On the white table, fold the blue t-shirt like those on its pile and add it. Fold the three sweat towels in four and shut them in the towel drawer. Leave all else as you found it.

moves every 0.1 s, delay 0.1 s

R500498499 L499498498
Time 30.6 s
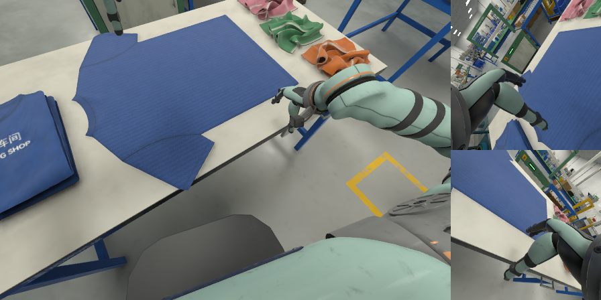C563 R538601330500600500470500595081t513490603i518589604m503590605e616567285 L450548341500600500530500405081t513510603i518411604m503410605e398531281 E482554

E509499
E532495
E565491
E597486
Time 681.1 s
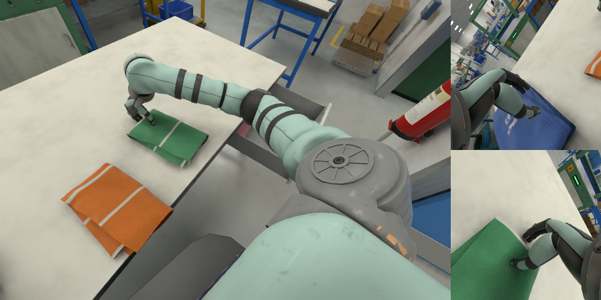C555 R443622358525597495414524545048t513510604i518570605m503569606e525581340 L392577257500600500568500426040t513487604i518435605m503434605e378558175 E457549

R503500498498500497500t500504500i500495500m500495500
R503500498498500496500t500504500i500495500m500495500
R504500498498500496500t500504500i500495500m500494500
R504499498498499496500t500504500i500495500m500495500
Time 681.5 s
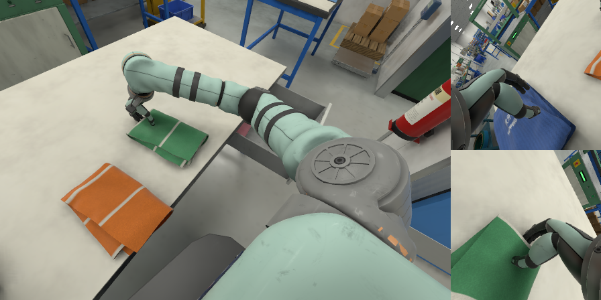C555 R444622357530595492415530544037t513514604i517564605m503564606e524580341 L392577257500600500568500426040t513487604i518435605m503434605e378558175 E457549

R503499498497499494500t500504500i500495500m500494500
R503499499497500494500t500504500i500495500m500494500
R503500498497500493500t500504500i500495500m500494500
R503499498496500492500t500504500i500495500m500494500
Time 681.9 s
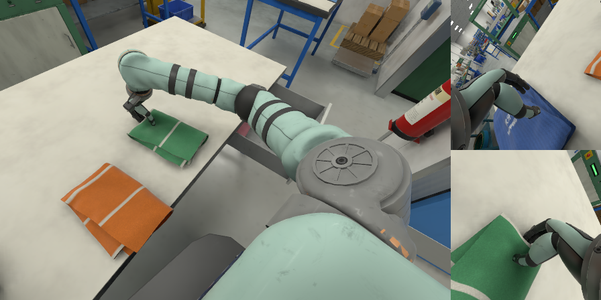C555 R445623357538592488418539542027t513518604i517558605m503557606e522579341 L392577257500600500568500426040t513487604i518435605m503434605e378558175 E457549

R503499498496500493500t500504500i500495500m500494499
R502499499497500494500t500504500i500495500m500494499
R503498498498500496500t500505500i500495500m500494500
R503497498t500505500i500495500m500495500
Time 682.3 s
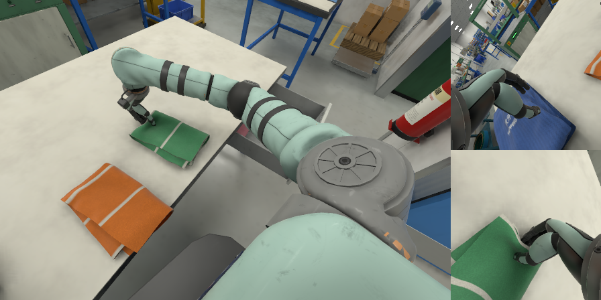C555 R446623356547587484423550540018t513521605i517552605m503550605e517576340 L392577257500600500568500426040t513487604i518435605m503434605e378558175 E457549

R504496498t500505500i500495500m500495500
Rt500506500i500494500m500494500
R502497499t500507500i500494500m500494500
Rt500508499i500493499m500494499
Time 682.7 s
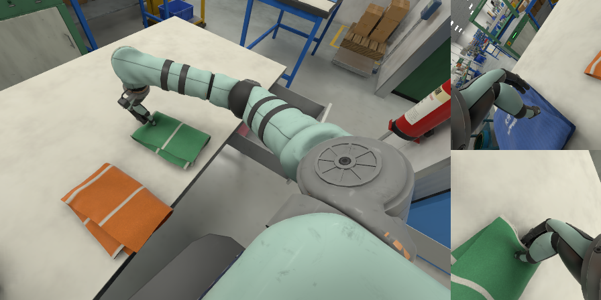C555 R447622355548586483423550540010t513524605i517548606m503545606e517576341 L392577257500600500568500426040t513487604i518435605m503434605e378558175 E457549

R501497500t500504499i500492499m500493499
Ri500492498
R501497499t500508499i500495499m501497499
Rt501517496i499494498m501496497
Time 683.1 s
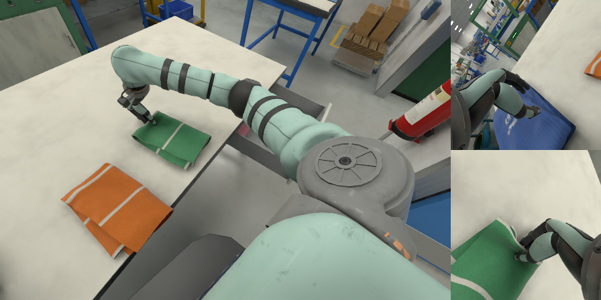C555 R447621355548586483423550540008t512521606i518542605m503541607e517576341 L392577257500600500568500426040t513487604i518435605m503434605e378558175 E457549

R502497500t502525493i499490496m501494496
Rt503529490i498487494m501491495
R501498499
Rt502528490
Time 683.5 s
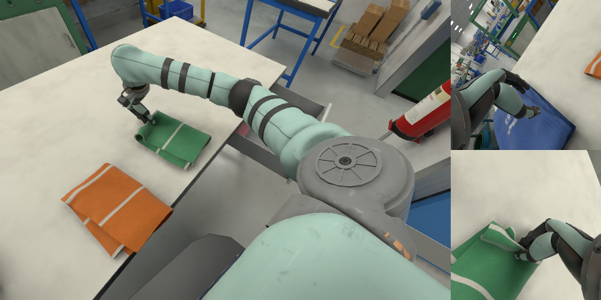C555 R448621355548586483423550540005t513524606i520541605m505542606e518575341 L392577257500600500568500426040t513487604i518435605m503434605e378558175 E457549

hold
hold
R501496500
R501493500
R500491500
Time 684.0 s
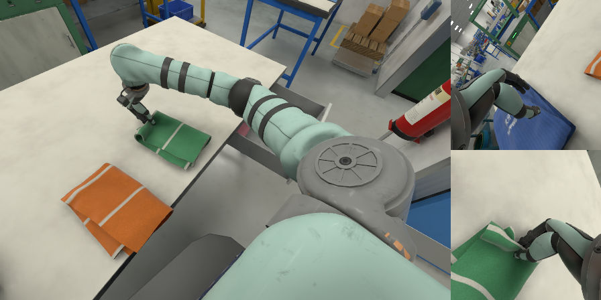C555 R447620355548586483423550540005t514524606i521541605m507542606e517575341 L392577257500600500568500426040t513487604i518435605m503434605e378558175 E457549

R500489500
R500486500499501501500
R500485500
R500486500
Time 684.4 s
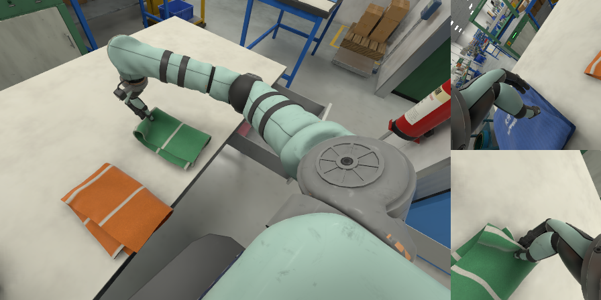C555 R447615356547587482423550540005t514524606i521541605m507542607e517573342 L392577257500600500568500426040t513487604i518435605m503434605e378558175 E457549

R499488500
R500490501
R500492500
hold
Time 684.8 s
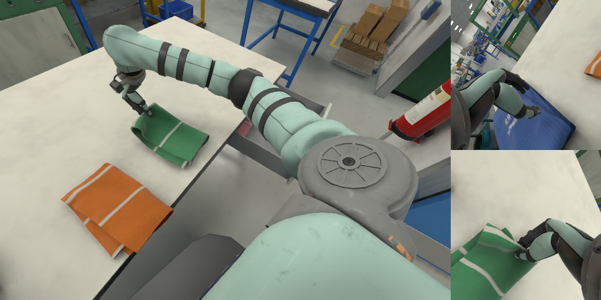C555 R446611356547587482423550540005t514524606i521541605m507542607e517570343 L392577257500600500568500426040t513487604i518435605m503434605e378558175 E457549

hold
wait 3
R502494499
R503490499500500501500
R504485498500501501500
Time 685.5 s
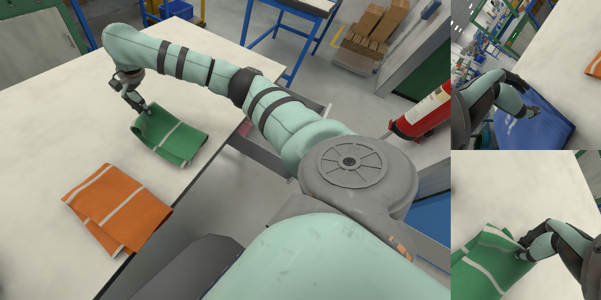C555 R446610356547587482423550540005t514524606i521541605m507542607e517569343 L392577257500600500568500426040t513487604i518435605m503434605e378558175 E457549

R504482497500501502500
R505479497500501502500
R506478497500501502500e504493503
R507478496500501502500e505493503
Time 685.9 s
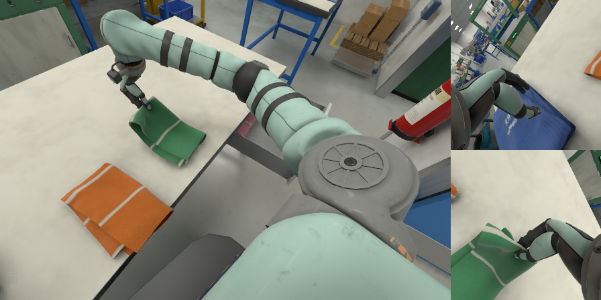C555 R448602355544588482422547541005t514524606i521541605m507542607e520565345 L392577256500600500568500426040t513487604i518435605m503434605e378558175 E457549

R508478496500501502500e506491504
R508478496500501502500
R508478496500502502500
R510478496500503502500
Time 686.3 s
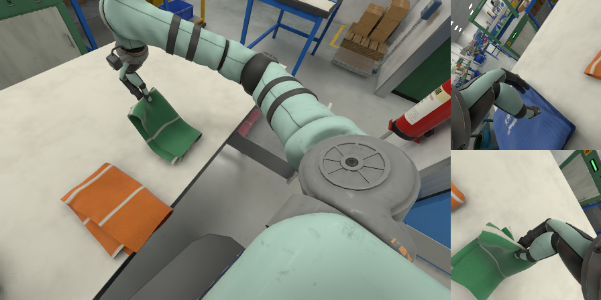C555 R451594353541589482421545543005t514524606i521541605m507542607e523562346 L392577256500600500568500426040t513487604i518435605m503434605e378558175 E457549

R511478495500504502500
R512479495500504503500
R512480495500504503500
R513480495500503502500
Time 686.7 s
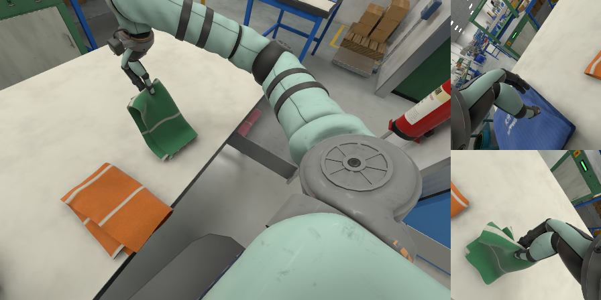C555 R455585352536591480422541547005t514524606i521541605m507543607e529556348 L392577256500600500568500426040t513487604i518435605m503434605e378558175 E457549

R514481495500503502500
R515483494501505502500
R515484494501507502500
R516485495500508502500
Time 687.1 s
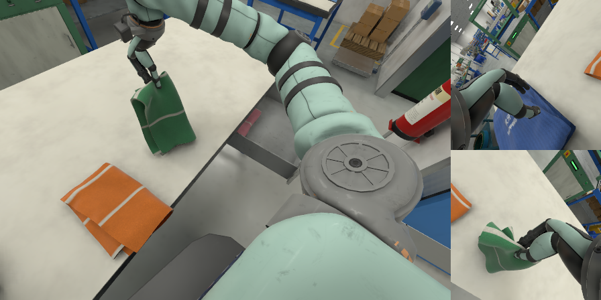C555 R461577349531593479424538553005t513525606i521541605m507543607e536550349 L392577256500600500568500426040t513487604i518435605m503434605e378558175 E457549

R517486495500509501500e515491500
R519487495500509500500e515491499
R520488495500509500500
R519489495501509501500
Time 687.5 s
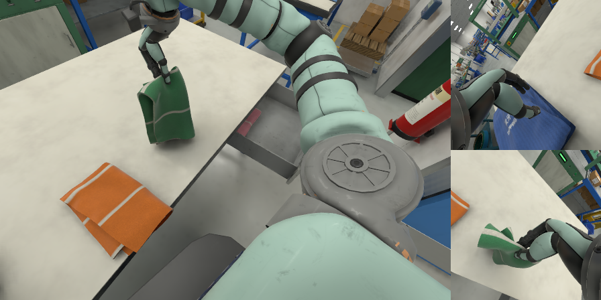C555 R468571347526593476431536563005t513525606i521541605m507543607e543545349 L392577256500600500568500426040t513487604i518435605m503434605e378558175 E457549

R518492496501508501500
R514493497500506500500
R510495498499504500500
R505497499500502500500
